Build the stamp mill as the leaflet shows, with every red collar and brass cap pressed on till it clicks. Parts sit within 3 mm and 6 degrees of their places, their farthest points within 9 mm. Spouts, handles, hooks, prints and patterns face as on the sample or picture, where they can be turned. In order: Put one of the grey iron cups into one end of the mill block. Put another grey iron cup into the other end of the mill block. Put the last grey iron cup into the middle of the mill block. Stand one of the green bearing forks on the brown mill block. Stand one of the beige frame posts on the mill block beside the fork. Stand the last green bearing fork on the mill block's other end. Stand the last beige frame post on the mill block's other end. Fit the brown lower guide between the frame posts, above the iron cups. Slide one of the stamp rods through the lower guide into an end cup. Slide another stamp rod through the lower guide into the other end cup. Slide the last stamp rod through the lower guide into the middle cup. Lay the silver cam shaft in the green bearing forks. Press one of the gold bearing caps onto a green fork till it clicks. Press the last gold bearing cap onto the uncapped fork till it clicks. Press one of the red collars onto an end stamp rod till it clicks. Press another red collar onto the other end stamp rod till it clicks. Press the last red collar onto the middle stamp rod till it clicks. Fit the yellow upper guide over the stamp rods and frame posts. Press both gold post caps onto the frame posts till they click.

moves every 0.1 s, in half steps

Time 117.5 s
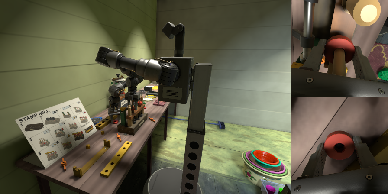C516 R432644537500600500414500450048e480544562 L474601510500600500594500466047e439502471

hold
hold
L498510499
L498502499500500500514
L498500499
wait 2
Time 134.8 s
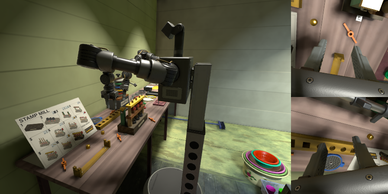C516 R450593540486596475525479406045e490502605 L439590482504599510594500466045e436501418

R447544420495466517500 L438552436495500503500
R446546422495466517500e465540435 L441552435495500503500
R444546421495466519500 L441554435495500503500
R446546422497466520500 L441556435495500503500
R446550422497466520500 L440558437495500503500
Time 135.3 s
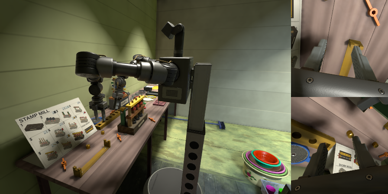C516 R436605519481592466556482419045e481513588 L423604465502600505594500466045e437510409

R447552426496466522500 L442560439495500503500
R449558428496466522500 L445566442495500503500
R451562433498468522500 L450570447495500503500e497534495
R460568442498470522500 L458570456e496532507
R467570454499472520500e501574449 L466568464497500503500e495536511
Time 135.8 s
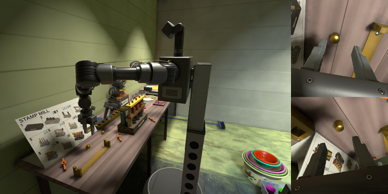C516 R423620500476587458580493440045e478528569 L409622451501600502594500466045e437519407

R480560474500478516500e506566470 L481556478
R489542489499486512500e504552485 L490540489498498501500
R496524499500494506500 L499520498
hold
L501498502
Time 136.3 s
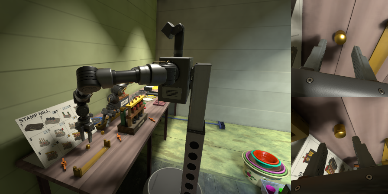C516 R420630496473585455587501450045e479539565 L406631447500600500594500466045e436525409

hold
hold
hold
hold
L501498502
hold
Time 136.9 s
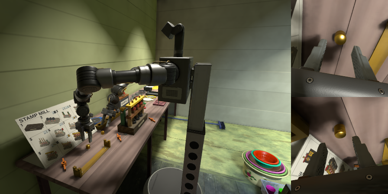C516 R420630496473585455587501450045e479539565 L406631448500600500594500466045e436525409

hold
hold
R498516491 L502516501
R492532481 L502534501
R490544475498500499500e513554460 L502546499
R486546476 L501546498
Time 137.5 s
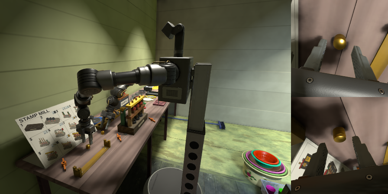C516 R419635493474585454587500450045e480545559 L407637448500600500594500466045e436528410

R490540483500500500500 L500538500
R493524486 L499526502499502502500
R496512493
L502502501500500500500
hold
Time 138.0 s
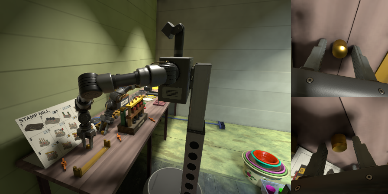C516 R417642490474585454587500450045e482551551 L407643448500600500594500466045e436532412

R499498502500500500460 L500500500500500500460
R499498502500500500460 L500500500500500500460
R500500500500500500460 L500500500500500500460
R502500501500500500460 L500500500500500500464
R502500501500500500472
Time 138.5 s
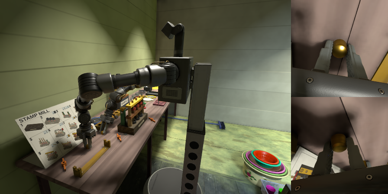C516 R417642490474585454587500450025e482551552 L407643448500600500594500466025e436532412

hold
hold
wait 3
R502472501502494501500 L501476502
R507444504504488501500 L507452506
R518414517506480500500 L517426515
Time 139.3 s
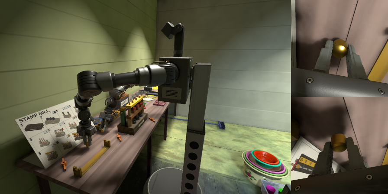C516 R418634491476586455589501455025e480546554 L407637448500600500594500466025e436530410

R536400528507474498500 L533412523
R546394539507470498500 L543408532
R552400545507468498500 L551412540
R557406550505468497500 L555418542e500444506
R562410554505466497500 L557420544
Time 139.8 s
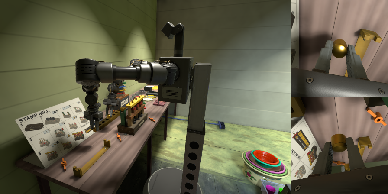C516 R430609501489589455598503480025e478522572 L419614457499600500594501466025e437516407

R568416557503466497500 L559420544
R573422561503466497500 L558422546
R574426565503468497500 L558422546
R576428566501468496500 L558424546
R578432566501466496500 L560424547e503440536
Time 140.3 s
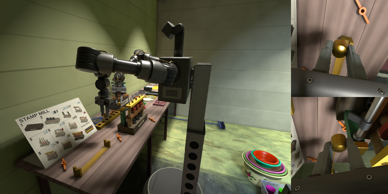C516 R449589517503590456600501509025e484501590 L434594469499600500594501466025e437504412

R577434568499466496500 L560424547e509420546
R577436568499468496500 L562426547e512420549
R581438571497468495500 L563430550e512432549
R582442573497466497500 L569434553e512442555
R582448573495468497500 L570442556e513448559
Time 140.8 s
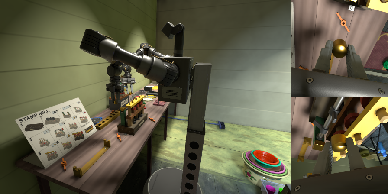C516 R469574535518589458593500538025e497486607 L451576482499600500594501466025e440485425

R585460576495468495500 L573456559e513454570
R589474579495468495500 L577472560e513464578
R584498574493468496500 L574496557
R574522565493472496500 L563520550
R548536544495478497500 L541532534
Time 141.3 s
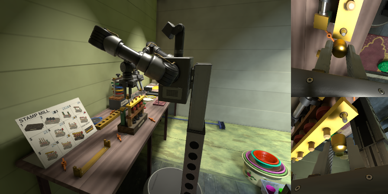C516 R490572553531586459580500561025e511482621 L469574496499600499594500466025e442479445

R525538523497484497500 L519532515
R509524506 L503522503
hold
R501500498
hold
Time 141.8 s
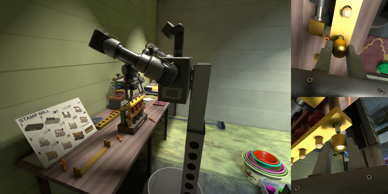C516 R492577555534585460576500565025e510485623 L470577497500600500594500466025e441482450

L502498501
hold
R498504499 L500506500
R498514499 L500516500
R499520502 L500522500500498500500
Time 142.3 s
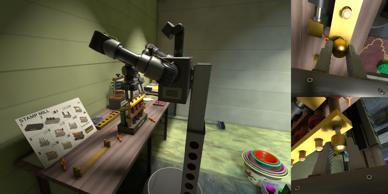C516 R492579555534585460576500565025e510486623 L470580497500600500594500466025e440483451

R499522502498500499500 L500522500
R499524502 L502522501
R500524500e489508493 L502522501
R500518500502500501511e491504494 L500518500500500500511
R500508500 L500510500
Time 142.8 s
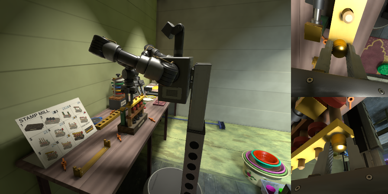C516 R491584555534585460576500565030e508488622 L470585497500600500594500467025e438488453

R502504501500500500500
hold
hold
hold
R501492498503500503500 L501484498
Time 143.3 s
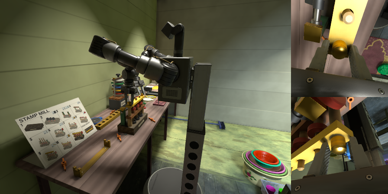C516 R492584555534585460576500565036e507489622 L470585497500600500594500467036e438488453

R498480499510500509500 L500460500
R500470500515500512500 L500454500
R502470501515500512500 L502472499
R502478501517500515500 L502492499500500500464
R498490501519500515500
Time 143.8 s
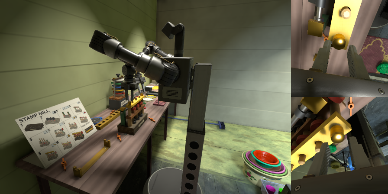C516 R492578555524593471576500565036e510480619 L470578497500600500594500467023e440483450

R496500501522500518464 L498506501
R498502501525500521500 L498518499e498508508
R499500502529500524500 L501526498
R499500502529500524500 L502528499
R498500501523500521500 L500530500
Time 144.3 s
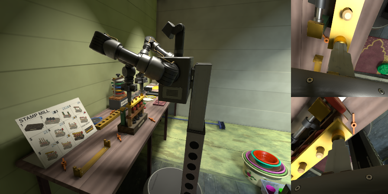C516 R491578556505600494576500565000e506471608 L470580497499600500594501467000e440484451

R496500501517500515500e491474454 L500534500
R495504503511500507500 L498538499
R495508503
R495512503 L498530499
R493516502 L498516499
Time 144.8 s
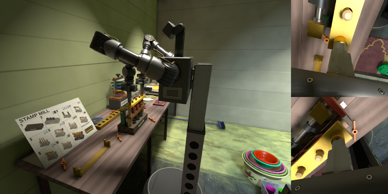C516 R491580556500600501576500565000e504469601 L470580497499600500594501467000e440484451

R494520500 L498504499
R496526501 L500494500
R499532502 L500488500
R499538504
hold
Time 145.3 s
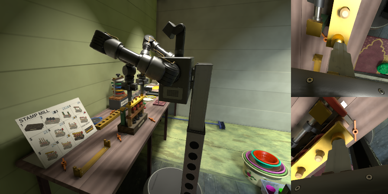C516 R492580556499600501576500565000e503470601 L471578497499600500594501467000e440483451

hold
R495530505
R495518505
R495506503
R497496503e505490497
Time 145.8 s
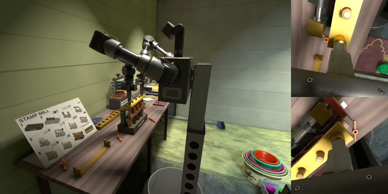C516 R491580556500600500576500565000e504470601 L470579497500600500594500467000e440483450

R499492502
R502492499
hold
hold
hold
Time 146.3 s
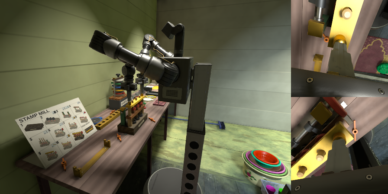C516 R491579556500600501576500565000e505468601 L470579497500600500594500467000e440483450

hold
hold
R500500500 L500502500
hold
hold
hold
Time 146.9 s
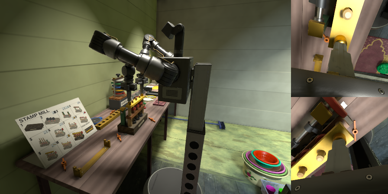C516 R491579556500600501576500565000e505468601 L470579497500600500594500467000e440483450

R500476508500502500500 L496478493
R501452521500504500500 L486452482
R503442550499508502500 L466440458
R508448581500510500540e581474569 L449448435500500500540e516470394
R505462605500512500540e584490582 L433464418500500500540
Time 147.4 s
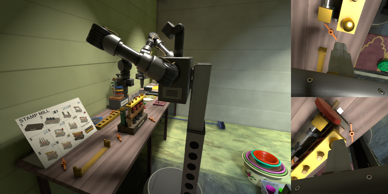C516 R491568566500600500580500561000e517462610 L463568489500600500594500467000e443477435

R502482610500512500540e571522591 L427482415500500500540
R501502614500512500540e561554599 L424502414498500499540e515514396
R501518612501512498540e552570592 L425516414498500499540e517514411
R502536602502512501540e539578581 L434534422499500502540e511526426
R505550584502510501540e525572561 L447548436499500502540
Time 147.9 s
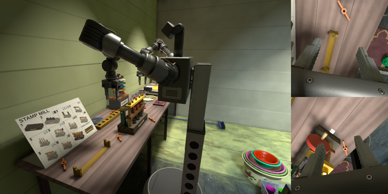C516 R492569594500600499586501552059e533475634 L445569468500600500594500466071e447480409

R504552555502508501540 L464552455499500502529
R499542529 L479542478
R497526510502502501500 L492526492
hold
hold
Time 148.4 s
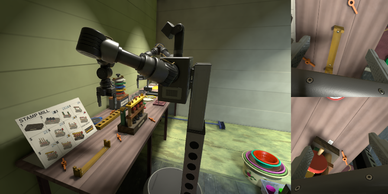C516 R492578602500600500588500548099e534483639 L439578461500600500594500466100e445487404

hold
hold
hold
hold
hold
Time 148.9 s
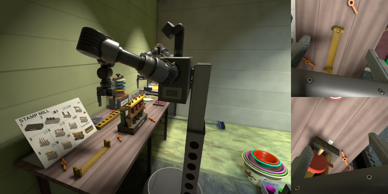C516 R492578602499600500587500548099e534483639 L439578461500600500594501466100e445487405

hold
hold
hold
hold
hold
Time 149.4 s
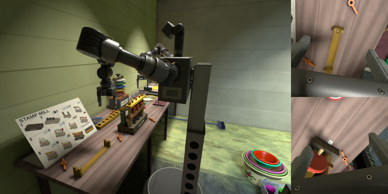C516 R492578602499600500587500548099e534483639 L439578461499600500594501466100e445487405

hold
hold
hold
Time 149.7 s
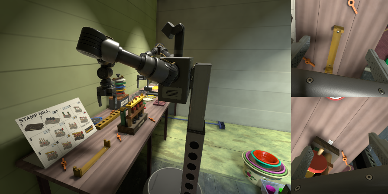C516 R492578602499600500587500548099e534483639 L439578461499600500594501466100e445487405

hold
hold
hold
hold
L500500500
done
